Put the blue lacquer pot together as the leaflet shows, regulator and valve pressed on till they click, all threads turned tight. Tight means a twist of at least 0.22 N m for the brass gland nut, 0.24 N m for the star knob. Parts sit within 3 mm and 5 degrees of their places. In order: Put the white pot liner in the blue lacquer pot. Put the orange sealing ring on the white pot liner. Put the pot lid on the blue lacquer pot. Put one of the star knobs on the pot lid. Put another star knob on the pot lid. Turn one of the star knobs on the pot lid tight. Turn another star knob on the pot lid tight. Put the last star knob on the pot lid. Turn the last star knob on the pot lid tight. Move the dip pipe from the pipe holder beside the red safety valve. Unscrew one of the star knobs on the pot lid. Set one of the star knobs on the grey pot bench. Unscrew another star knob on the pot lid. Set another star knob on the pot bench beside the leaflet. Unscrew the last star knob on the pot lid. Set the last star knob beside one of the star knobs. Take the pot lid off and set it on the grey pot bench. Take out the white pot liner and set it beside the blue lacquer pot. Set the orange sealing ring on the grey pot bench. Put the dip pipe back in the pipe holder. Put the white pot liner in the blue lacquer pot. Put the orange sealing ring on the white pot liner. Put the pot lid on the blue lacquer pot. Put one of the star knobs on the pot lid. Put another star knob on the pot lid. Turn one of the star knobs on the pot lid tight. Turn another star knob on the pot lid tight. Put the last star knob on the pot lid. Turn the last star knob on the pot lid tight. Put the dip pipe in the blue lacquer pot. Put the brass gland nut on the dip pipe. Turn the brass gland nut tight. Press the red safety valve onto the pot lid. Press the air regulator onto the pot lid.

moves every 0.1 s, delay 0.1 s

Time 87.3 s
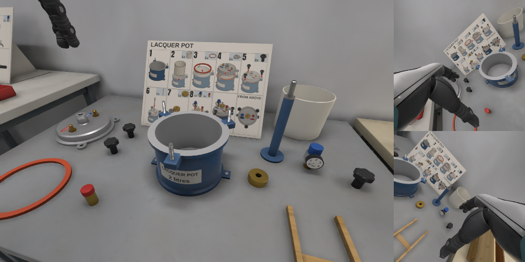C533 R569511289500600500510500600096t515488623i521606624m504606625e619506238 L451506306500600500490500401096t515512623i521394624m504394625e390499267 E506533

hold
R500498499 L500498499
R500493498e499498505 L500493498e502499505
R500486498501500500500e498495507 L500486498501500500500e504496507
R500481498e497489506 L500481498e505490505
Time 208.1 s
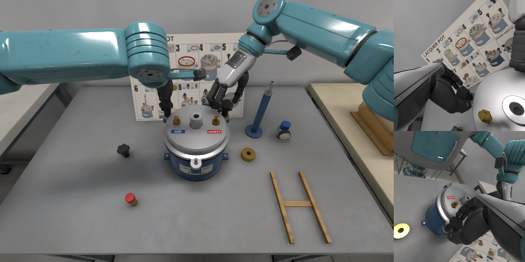C550 R519582344499600500427499431043t515518624i521576625m504576625e564535303 L477582345501600500539500408044t515482624i521424626m504424626e418530301 E500550

R500499499501477498500 L500501499499477501500
hold
L500501499500499500500
L501500500500500500500
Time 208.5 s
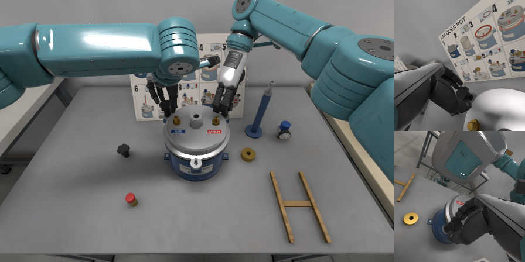C550 R519582344499600500450499414043t515518624i521576625m504576625e554535304 L477582345500600500564500423043t515482624i521424626m504424626e423530302 E500550

R501500501
hold
R500500500500500500500
Rt500503500i500497500m500496500 Lt500496500i500505500m501505500
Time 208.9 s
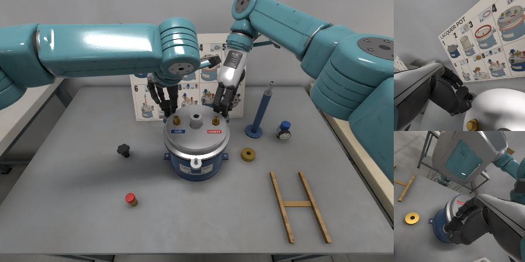C550 R519582344500600500450500414043t515518624i521576625m504576625e554535304 L477582345500600500564500423043t515482624i521424626m504424626e424530302 E500550

R500500500500502500500t500505500i500496500m500495500 L499500500500502500500t500495500i500506500m501506500
R500500500500504500500i500496500m500495500 L499500500500504500500i501506500m500506500
R500500500500505500500t500504500i500496500m500495500 L500500500500505500500t500496500i501506500m500506500
R500500500500505500500t500503500i500496500m500495500 L501500500500505500500t500501500i500506500m500506500
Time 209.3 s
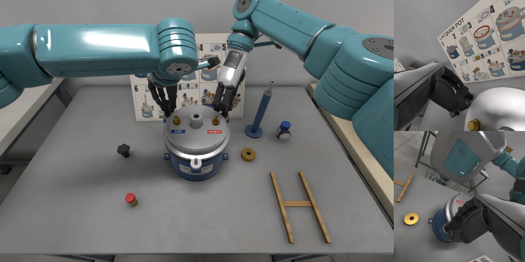C550 R519582344500600500445500416033t515523624i521571625m504570625e556535304 L477582345500600500559500420032t515478625i521431626m504431626e422530302 E500550

R500500500500506500500t500503500i500496500m500495500 L500500500500506500500i500507500m500506500
R500500500500508500500t500503500i500501500m500500499 L500500500500508500500t501489498i499507498m500504498
R501500501500511500500t501509498i500495499m501496498 L501500500500511500500t502472492i499516494m500507496
R501500501500514501500t502524493i500485496m501491497e521498500 L501500499500514500500t503459484i499524490m501511494
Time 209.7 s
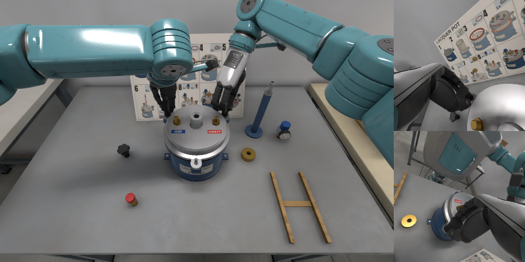C550 R519582344500600500434500425030t515525624i521570625m504570625e562535304 L477582345500600500548500412028t516476624i521434625m504433625e420530301 E500550

R500500500500517501500t504536486i499475492m501485495 L500500500500516500500t503464486i499523491
R500500500500521500500t504536485i499475491m500484494 L500499500500521500500t502472491i499518494m501509497e482496494
R500500501500531500500t505537484i499474490m500483494 L500499500500531499500t502472490
R500500501500541500500 L500500500500540499500t502473491
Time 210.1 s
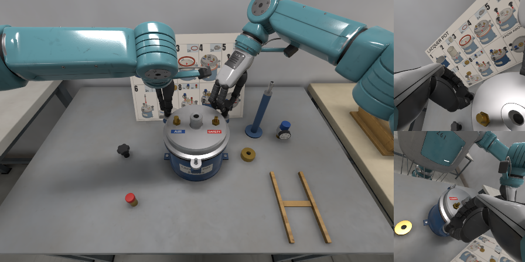C550 R519582345501600500411501454026t515527624i523568625m503568625e575535302 L477582345500600500513500401027t516476624i521434625m504433625e411529299 E500550

R500500501500545501500e549494484 L500500500500544500500t502469489i499520493m500510496
R500500501500545501500 L500500500500545500500t503466486i499523491m500512495
R500500501501545501500 L500500500500545500500t503462484i499525490m500513495e476503487
R500500501501545501500 L499500500500544499500
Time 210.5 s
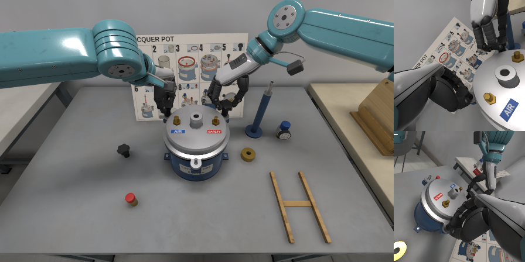C550 R519582345501600500400501510026t515527624i525567625m503567625e593531295 L477582345499600500457500410027t516475624i522434625m504433625e399531293 E500550

R500500501500542501500e517475487 L500500500500542499500
R500500501500540501500 L500500501500540500500
R500500502500539501500 L500500501500539500500
R500500502500538501500t506538483 L500500501500538500500
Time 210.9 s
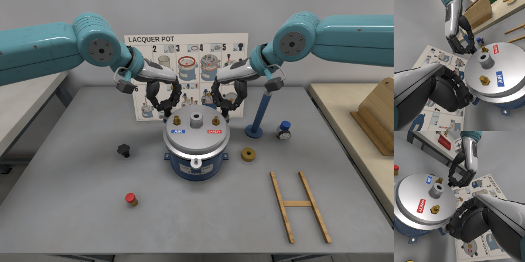C550 R519582344500600500423500564026t515526624i525567625m503567625e597520291 L477582345500600500414500449026t514475624i524434625m504433625e397534292 E500550

R500500502500539500500 L500500501500539500500
R500500502500542500500 L500500501500542500500t506462484i496525489
R500500502500545500500 L500500501500545500500
R500500502500546500500 L500500501500546501500
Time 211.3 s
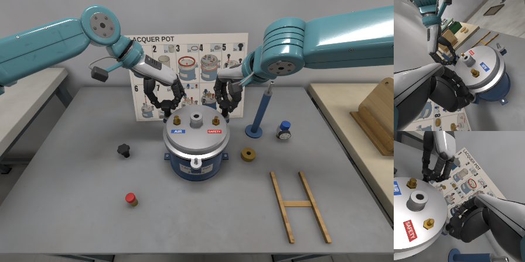C550 R518582344500600500472500596026t515526624i525567625m503567625e590514293 L477582345501600500400500507026t516475624i523433625m503434625e406540297 E500550

R500500503500546500500 L500500501499546501500e547498516
R501500503500546500500 L500500500499545501500
R501500503500545500500 L500500500500545501500
R501500502500544499500 L500500501500544501500
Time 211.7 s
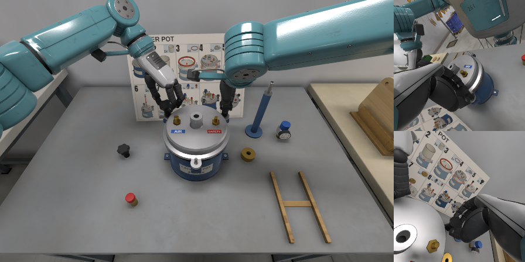C550 R518582345499600500543501590026t515525624i524566625m503566625e576513298 L477582345501600500430500572026t517474624i522433625m503434625e427539303 E500550

R501500502500536499500 L500500500500536501500
R501500502500520499500t508539483m502487495 L500500500500519501500t502463484i498527489
hold
hold
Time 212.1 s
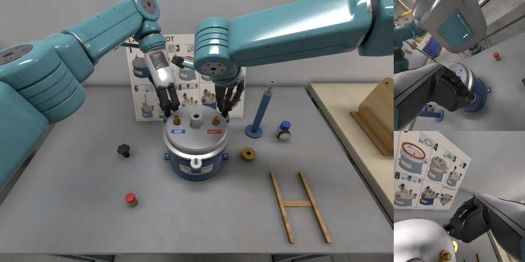C550 R518582345500600500564500577026t515525624i524566625m505566625e568514300 L476582345501600500450500586026t516474624i523433625m503434625e442537304 E500550

hold
R500500501500500500500
hold
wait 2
R500500502500498500500t505527491i496483494m500491497 L500500500500499500500t501475492i498518494m501508497
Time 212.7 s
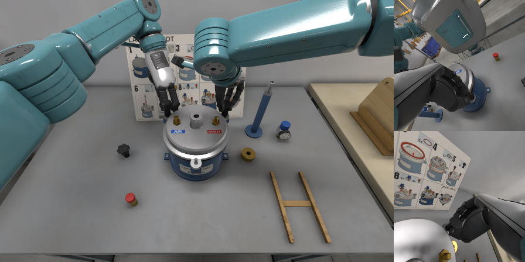C550 R518582345500600500564500577026t516525624i525566625m505566625e568514300 L476582345500600500450500586026t516474624i523433625m503434625e442537304 E500550

R501500502500497500500t501507499i499496499m500498499 L500500500500497500500t500494499i499504499m500502499
R501500502500495500500t500499500i501501500m500501500 L500500500499494500500t500501500i500499500m500499500
R500500501500493499500t500499500i501501500m501502500 L500500500499492500500t501501500i500498500m500499500
R500500501500488499500t500500499i501502500m501503500 L500500500500488500500t501501500i500498500m500498500
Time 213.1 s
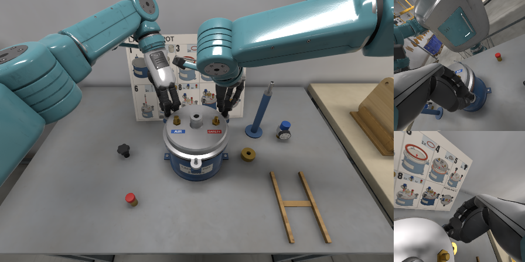C550 R518582345500600501557499582031t515521625i525567625m505568625e570514299 L476582345500600500442500581031t515477624i523431626m503432625e438537304 E500550

R500501500499481500500t500500499i500503500m500503500 L500500501500481500500t501501500i500498500m500498500
R500501500499468500500t500495499i500507500m500506500e528498493 L500501500500468500500t500506500i500494500m500494500
R500500500500455500500t499494500i498508500m499507500 L500500500500455500500i499492500m501493500
R501500499500448500500i497505500 L500500500500448500500i499494500m501495500e437506483
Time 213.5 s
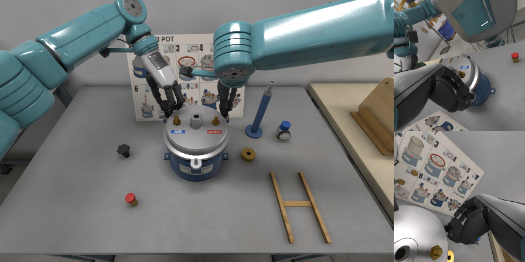C550 R518582345500600500509500600043t515517624i524575625m505575625e581514297 L476582345499600500409499541043t516482624i522424626m504425625e420541302 E500550

R501501498499447500500t500499501 L500500500500448499500t500501500i499498500
R501501499499451500500t500501501e532507487 L500500500500451499500i499501500
R500500499500455500500t500502500e521503490 L500499500500455499500
R500499500500458501500 L501499500501458499500
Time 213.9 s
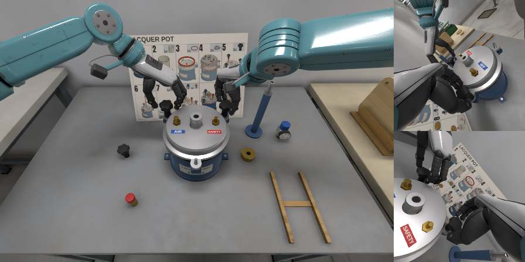C550 R518582345501600500449501586044t515517625i522575625m504576625e594516292 L476582345499600500402499481044t516483624i521424626m504424625e401540294 E500550

R501500501500460501500 L501500500500461499500
R500499501500461501500 L501499501500462499500
R500500500500460500500i499500500e501532506 L500500500500460499500
R501501500500458500500 L500500500500458500500
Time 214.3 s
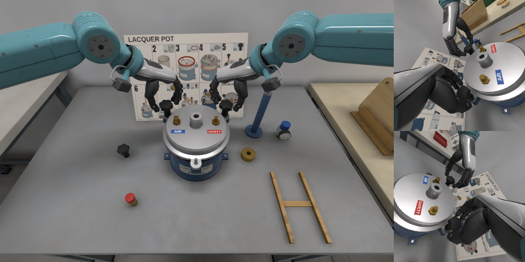C550 R519582345500600500407500537043t515517624i521575625m504576625e597525292 L477582345500600500433500425043t516483624i521424626m504424625e396535292 E500550

R501501500500455500500 L500500501500455500500
R500500500500451500500 L501500501500451500500
R500501499500448500500e457512520 L500499501500448499500
R500501500500447499500 L500500501500446500500
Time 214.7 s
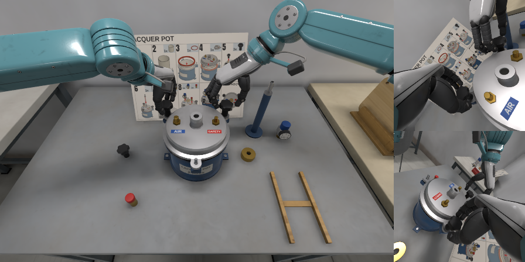C550 R519582344500600500403500477044t515517624i521575625m504576625e585535298 L477582345500600499489500401043t516483624i521424626m504424625e404533296 E500550

R500500500500448499500 L499500501500448500500
R500500500500452499500 L500501500500452501500
R500500500501457499500 L500501500500457501500e540492511
R500500500501471499500 L500500499500471501500
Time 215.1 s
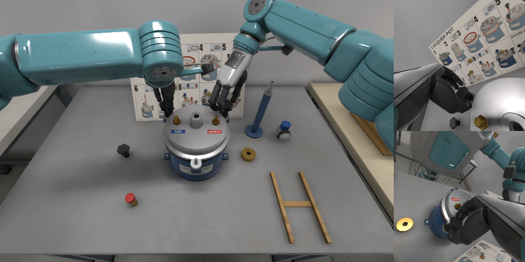C550 R519582344498600499441499420044t515517624i521575625m504576625e560535304 L477582345501600500555500417043t516483624i521424626m504424625e420532301 E500550

Le512492502
L500500499499497500500
R501500500501500498500
hold
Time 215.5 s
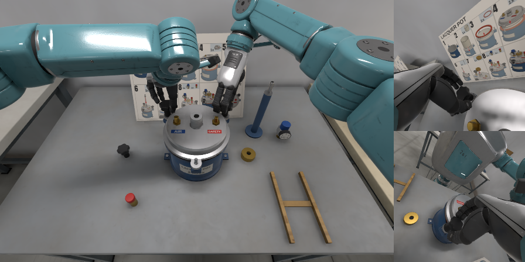C550 R519582344499600500450500414044t515517624i521575625m504576625e554535304 L477582345500600500564500424043t516482624i521424626m504424625e423530302 E500550

hold
R500499501500502500500t500501500i500499500m500498500 L500500500500502500500t499498500i500502500m500502500
R500499500500504500500t500505500i500496500m500495500 L500500501500504500500t499495500i500506500m500505500
R500500500500505500500m500495500 L500500501500505500500m500505500
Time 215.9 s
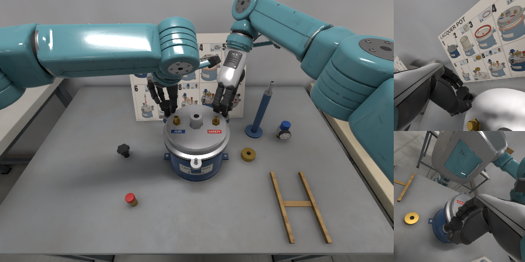C550 R519582344500600500446500416039t515520624i521573625m504573625e555535304 L477582345500600500562500421037t515480624i521428626m504427625e423530302 E500550

R500501500500505500500i500496500m500495500 L500500500500505500500t500496500i500506500m500505500
R500500500500506500500t500504500i500497500m500495500 L500500500500506500500t500496500i500506500m500505500
R500499500500507500500t500504500i500497501m500495500 L499500500500507500500t500499500i500506500m500505500
R500500500500510500500t500504500i500501500m500500499e515498500 L500500500500510500500t500501500i500501500m500505500
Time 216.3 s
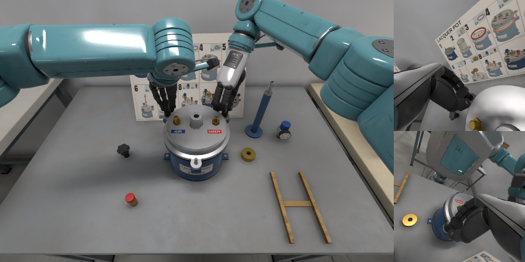C550 R519582344500600500440500420032t515523624i521570625m504570626e560535304 L477582345500600500555500417031t515478625i521432626m504432626e421530302 E500550

R500500501500513500500t500499500i501500500m500498499 L500501500500513500500t500491498i500506498m500502499
R501500500500516500500t501514497i500490498m500493498 L500501499500516500500t501475493i499516495m500506497
R500500500500519501500t503527491i499480495m500488497 L500500499500520500500t503461485i499524490m501511495
R500500500500529501500t503530489i499480494m500488496 L500500500500529500500t503460483i499526489m501513494
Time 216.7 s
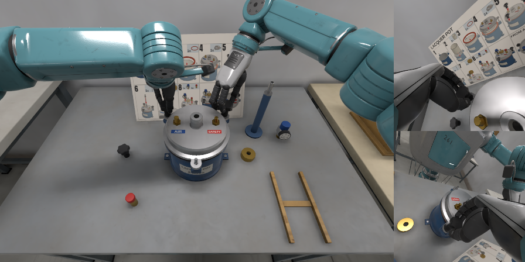C550 R519582344500600500421500439027t515526624i522569625m504568625e569536303 L477582345500600500529500404027t516476624i521434625m504433625e415530300 E500550

R500500501500539500500t504532487i499479492m501488495e549498488 L500500500500539500500i499527489m501514495e468499487
R500500501500544500500t504535485i499476491m501487495 L500500500500544500500
R500500501500545501500t504537484i498475491m501486495 L500500500500545500500
R500500501501546501500i498476491e537486483 L499500500500545499500
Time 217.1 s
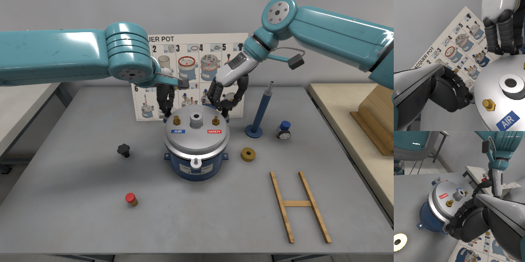C550 R519582344501600500401501490026t515527624i523568625m504568625e589534297 L477582345499600500475500403026t514475624i525435625m505433625e402531295 E500550

R500500501501545501500 L499500500499545499500
R500500502500543501500 L499500501499543499500
R500500502500542501500e510473490 L499500501500542500500t507462483m500515494
R500500502500541500500 L499500501500541500500
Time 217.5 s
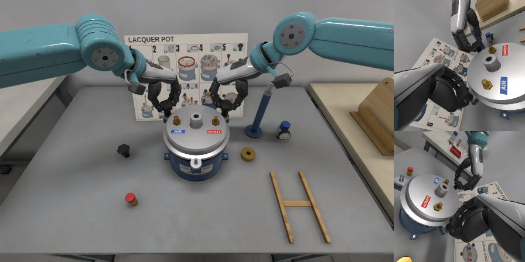C550 R518582345500600500414501551026t516527624i523568625m504567625e597525292 L477582345499600500423499437026t514475624i525435625m504433625e396534292 E500550

R500500502500539500500e496480498 L500500501500540499500
R500500502500540500500e493491502 L500500501499540499500
R500500502501543500500 L500500501499542500500
R500500502501545500500 L500500501500545500500
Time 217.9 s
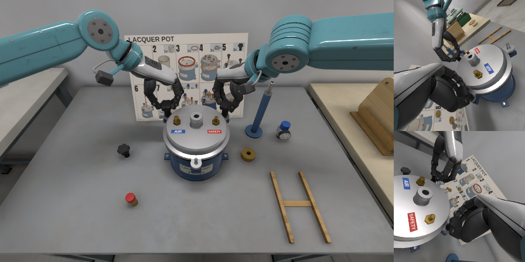C550 R518582344500600500464500593026t515526624i523568625m504567625e594519292 L477582345500600500400500499026t515475624i525435625m504434625e402539295 E500550

R500500503500546500500 L499500500500546500500t506461483i495527488m501513494
R500500503500546500500e467494513 L500500500500545500500
R501500503500546500500 L500500501500545501500
R501500503501545499500e460497512 L499500502500544501500
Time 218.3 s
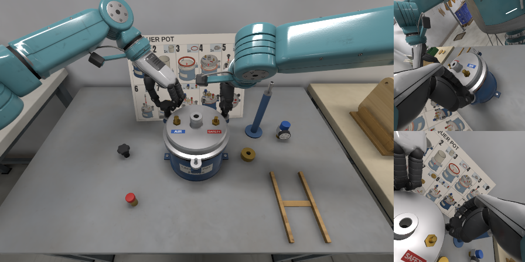C550 R518582345499600499529501596026t515526624i523568625m504567625e582517298 L477582345501600500420500560026t522474624i516433625m504435624e421540302 E500550

R501500503500544499500 L499501502500544501500t499462483i504528489m501512495
R501499502500536499500e466496506 L499500501500536501500t497463484i504529489
R502499502500520499500 L499500501499519501500
L499500500t496463484
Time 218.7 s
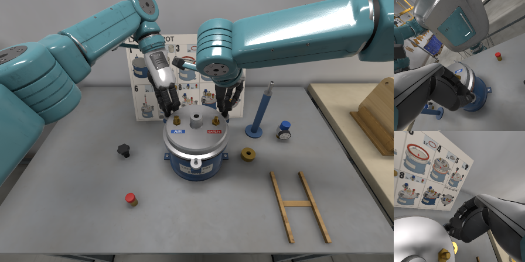C550 R518582345500600500564500577026t514526624i523567625m504567625e569516300 L476582345501600500450501587026t521474624i519432625m504434625e442537304 E500550

hold
hold
R500500500500500500500t506538483m501487494 Lt497463484
hold
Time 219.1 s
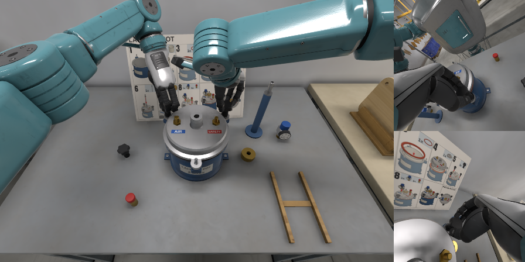C550 R518582345500600500564500577026t515526624i523567625m504567625e569516300 L476582345500600500450500587026t518474624i519433625m504433625e443537304 E500550

hold
hold
hold
hold
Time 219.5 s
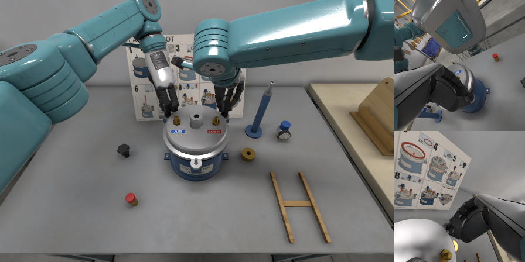C550 R518582345500600500564500577026t515526624i523568625m504567625e569516300 L476582345500600500450500587027t517474624i519433625m504433625e443537304 E500550

Lt498463484m501515495
hold
Rt505529489i497482494m500489496 Lt498471490i501522492m501511496
R501500501500498500500t502510498i499494499m500496499 L502500501501498500500t500490497i500508498m500504498
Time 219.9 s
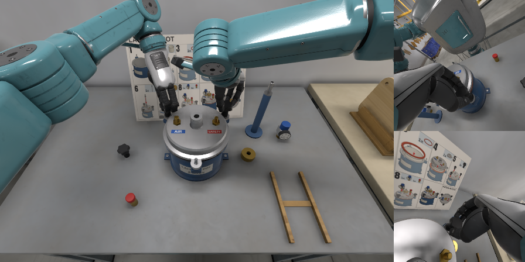C550 R518582345500600500564500577026t515526624i523568625m504567625e569516300 L476582345500600499450500587027t515474624i520433625m504432625e443537304 E500550

R502500502500496500500t500499500i501500500m500501500 L502500501501496500500t502500500i499499500m499500500
R501500502500495500500t499499500i501501500 L501500501500494500500t502501500i499498500m499499500
R501500502500493500500t499499500i500502500m500503500 L501500501500492500500t501501500i499498500m500499500
R500500501500488499500t499500499i500503500m500503500 L501501501500488500500t500501500i499498500m500498500
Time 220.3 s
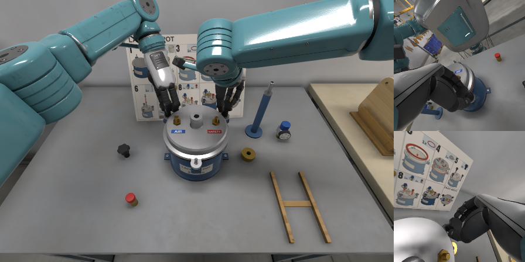C550 R518582345500600500558500581032t515522625i523569625m504569625e571516300 L476582345500600500443500582032t516477624i520430626m504430625e438537304 E500550

R501500500500482499500t499496499i500506500m500506500 L501501500500481500500t500506500i499495500m500495500
R501500500500468500500t499494499i499507500m500506500e529497492 L500500500500468500500t499507500i500492500m500492500
R500500500500455501500i498504500 L500499500500455499500t499505500i501494499m500495500
R500500499500448501500t500497500 L500499500500448499500i502498500m500499500e437507484
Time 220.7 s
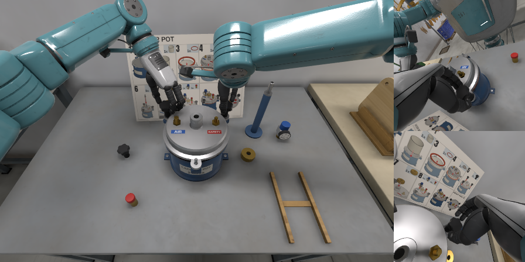C550 R518583345500600500518500598044t515517624i522576625m504575625e581516297 L476583345499600500414499550045t516483624i520423626m504423625e420541302 E500550

R500501498500447500500t500501501e539508486 L500500500500447499500t499500500i501501500m500501500
R500500499500450500500 L501500500500450499500i501502500
R500499499500453501500e522503489 L501499499500454499500t500499500
R500500500500457501500 L500499500500457499500
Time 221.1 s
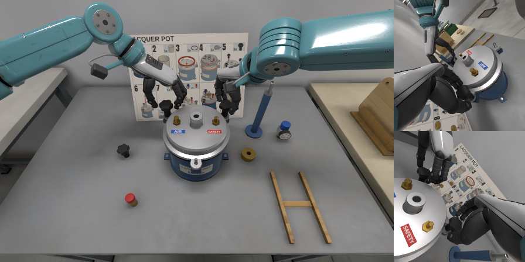C550 R518582344501600499448501585044t515517624i521576625m504576625e595518292 L477582345499600500402499480044t515483624i521424625m504424625e401540294 E500550

R501500501500459501500 L500500500500459499500
R501500501500460501500e504518502 L500500500500460499500
R500500500500460500500 L501500500500460499500e497497498
R500500500500458500500 L501499501501459499500
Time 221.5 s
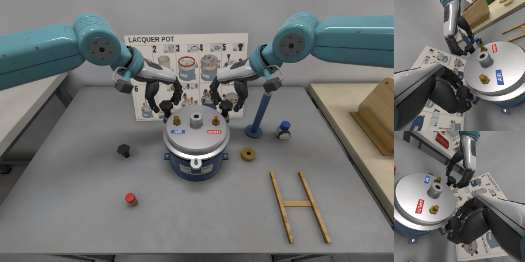C550 R519582345501600500409501542043t515518625i521576625m504576625e596525292 L477582345500600500430499429043t515482624i521424625m504424625e396536292 E500550

R500501500500455500500 L500501501500456500500
R501501500500451500500 L500500501500451500500
R500500499500448500500e457512519 L500500501500448500500
R500500500500447500500 L500499501500447500500e538493518
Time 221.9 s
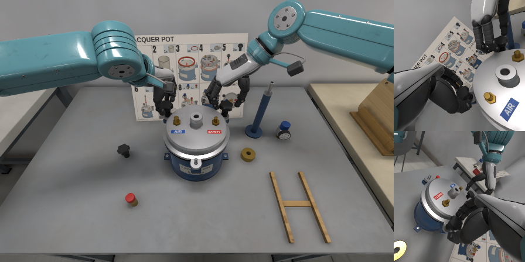C550 R519582345500600500406499465043t515518625i521576625m504576625e585534299 L477583345500600499500499400043t515482624i521424625m504424625e404535296 E500550

R500500500501449499500 L500499501500448500500e542492517
R500501500500453499500 L500500501500452501500
R500500501500458499500 L500500500500458501500e539490510
R500500500500473498500 L500500499500473501500
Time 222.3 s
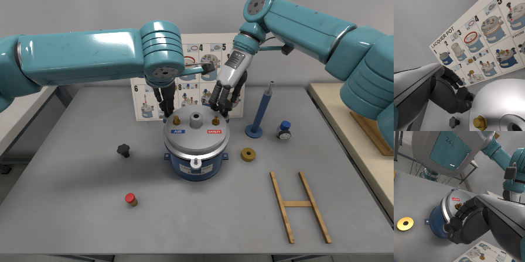C550 R519582345498600499441498419043t515518625i521576625m504576625e558535304 L477582345501600500556500417043t515482624i521424625m504424625e421532302 E500550

R500499499501489498500 L499499499500489501500
L500501499
hold
hold
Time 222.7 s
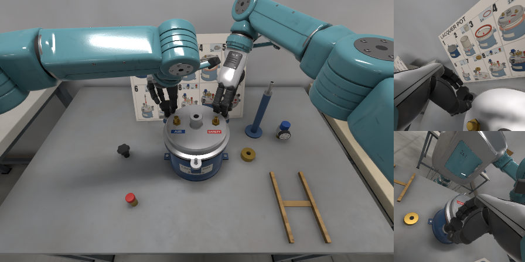C550 R519582344499600500450499414043t515518625i521576625m504576625e553535304 L477582345500600500564500423043t515482624i521424625m504424625e423531302 E500550

hold
R500500500500502499500t500505500i500496500m500495500 L500500500500502500500t500495500i500505500m500505500
R500500500500504500500 L500500500500504500500
R500500500500504500500t500505500i500496500m500495500 L500500500500504500500i500505500m500505500
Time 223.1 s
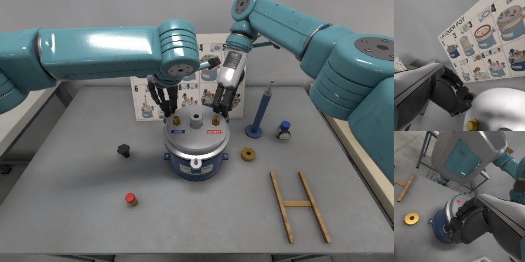C550 R519582345500600500447500415037t515521625i521573625m504572625e555534304 L477582345500600500562500421036t515479624i521428625m504428625e423531302 E500550

R501500500500505500500t500505500i500496500m500495500 L500500500500505500500t500496500i500505500m500505500
R500500500500506500500t500505500i500496500m500495500 L500500500500506500500i500505500m500505500e493496498
R500500500500507500500t500505500i500496500m500499500 L499500500500507500500t500501500i500505500m500505500
R500501501500510500500t501507498m500497499 L500500500500510500500t500499500i500501500m500501500
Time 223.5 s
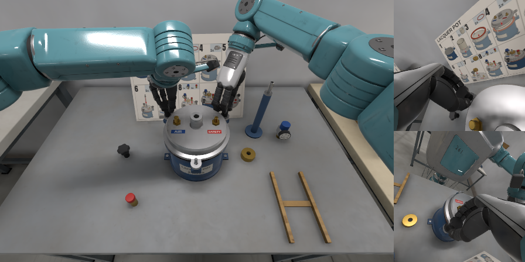C550 R519582345500600500439500421030t514524625i522570625m504570626e559535304 L476582345500600500554500416031t516479625i521432626m504433626e421530302 E500550

R500501501500513500500t503523493i499487496m500492497 L500500500500513500500t500484496i499509497m500505498
R500500500500516500500t504534486i499478492m500487495 L500500500500516500500t502468490i499518494m501509496
R500500500500520501500t504534486i498477492e531498497 L500500500500520500500t503459483i499525490m501513494
R500500500501529501500t503526491i498483495m501490497 L500499500500529499500
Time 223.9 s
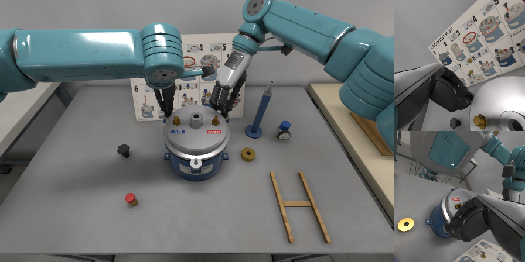C550 R519582344500600500420500440027t515527624i521569625m503569625e569535303 L477582345500600500529500404027t516475624i521433625m504433625e415530300 E500550

R499500500501539500500 L500499500500539499500i499526490m500514495e469500488
R499500501500544500500t503530488i499480493m501489496 L500499500500544500500
R500500501500545501500t503534486i499477492m501488495 L500500500500545500500
R500500502501545501500t504537483i499475491m501487495e536485483 L499500500500545500500
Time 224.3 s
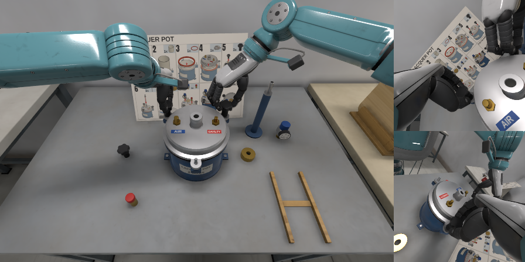C550 R519582344501600500400501490027t516527624i521569625m504568625e589533297 L477582345500600500475500403027t517475624i521433625m503433625e402532295 E500550

R500500502501545501500 L499500501500544500500
R500499502500543501500t503537483 L499500501499542499500
R499499502500540501500e506467490 L499500501499541499500
R499499502500539500500 L499500501500539500500
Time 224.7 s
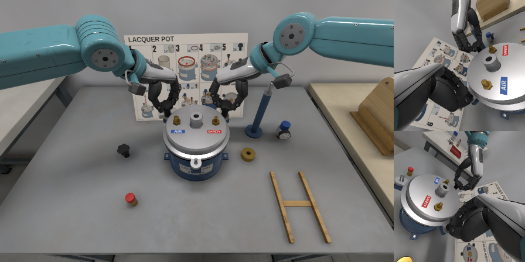C550 R518583344500600499417500556026t516527624i522569625m504568625e597522292 L477583345500600500419500441027t517475624i521433625m503433625e396535292 E500550

R500499502501538500500 L499500501500538500500
R500500503501539500500e492487501 L499500501499539500500e507508503
R500499503500542500500 L499500501499541500500t501462483m502514494
R500499503500544500500 L499500501499544500500
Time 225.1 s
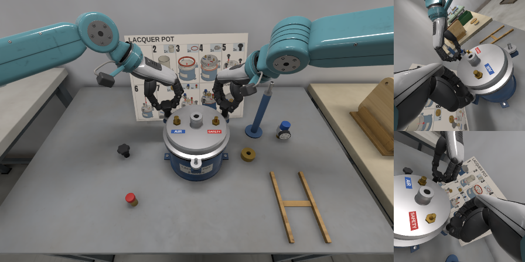C550 R518582344500600499454501589026t516527624i522568625m504568625e593514291 L476582344500600500401500487027t517475624i521433625m503433625e401538295 E500550

R500499503500545500500 L499500501500545500500
R501499503501546500500 L499500501500545500500
R501499503501546499500 L500500501500546501500
R502499503500545499500e459496512 L500500501499545501500
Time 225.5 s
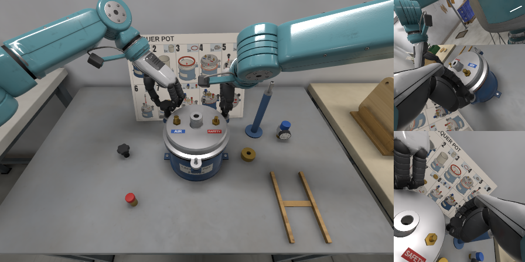C550 R518582344500600500517500599026t515526624i522568625m504568625e581512296 L476582345501600501414500551027t517474624i521433625m505433626e419540301 E500550

R502499503500544499500 L500500501499543501500
R502499503500539499500 L500500501500538501500
R502499502500524499500 L500500500500523501500
Lt500463484i499527489m500516494
